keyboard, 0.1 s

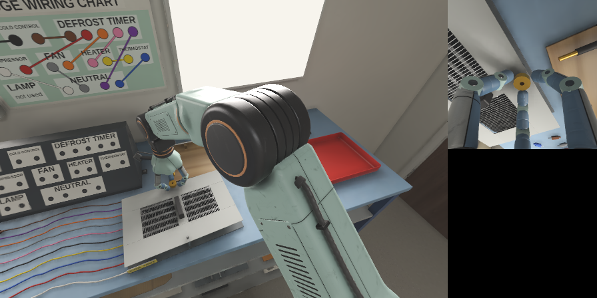R -178 558 418, 0 100 0, 59 0 80, 31, tips 0 -23 147, 20 12 147, -20 12 147. Base. Camera 633, 0 69 72, 100 0 0

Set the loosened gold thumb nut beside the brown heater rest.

> x1
